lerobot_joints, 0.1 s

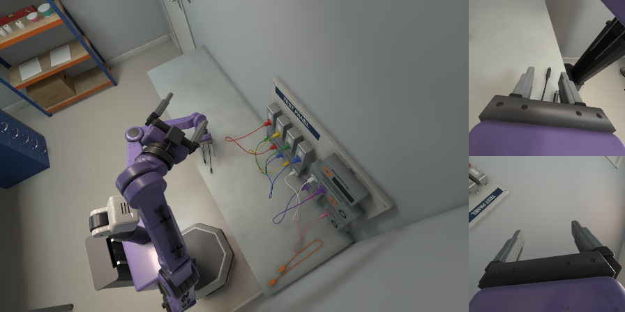R joints 157 1 104 31 89 82 -148, 406 62 784, 71 69 -16, -43 60 68, 94. L joints 91 82 78 93 115 105 -134, 425 321 80, -21 -83 -51, -97 25 0, 50. Torso joints 689. Base. Camera 388 -331 1235, 12 44 -89, 87 -48 -12
{"right_j1.pos": 157.3, "right_j2.pos": 0.9, "right_j3.pos": 104.2, "right_j4.pos": 31.3, "right_j5.pos": 89.4, "right_j6.pos": 81.9, "right_j7.pos": -147.9, "right_grip.pos": 100, "left_j1.pos": 91.1, "left_j2.pos": 81.6, "left_j3.pos": 78.3, "left_j4.pos": 92.9, "left_j5.pos": 115.3, "left_j6.pos": 105.5, "left_j7.pos": -134.1, "left_grip.pos": 53, "t1.pos": 688.7, "forward.pos": 0.0, "left.pos": 0.0, "turn_left.pos": 0.0}

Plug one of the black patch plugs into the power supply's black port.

{"right_j1.pos": 157.3, "right_j2.pos": 0.8, "right_j3.pos": 104.2, "right_j4.pos": 31.1, "right_j5.pos": 89.4, "right_j6.pos": 82.0, "right_j7.pos": -148.0, "right_grip.pos": 100, "left_j1.pos": 87.3, "left_j2.pos": 78.9, "left_j3.pos": 79.7, "left_j4.pos": 90.3, "left_j5.pos": 112.6, "left_j6.pos": 110.1, "left_j7.pos": -140.7, "left_grip.pos": 53, "t1.pos": 688.4, "forward.pos": 0.0, "left.pos": 0.0, "turn_left.pos": 0.0}
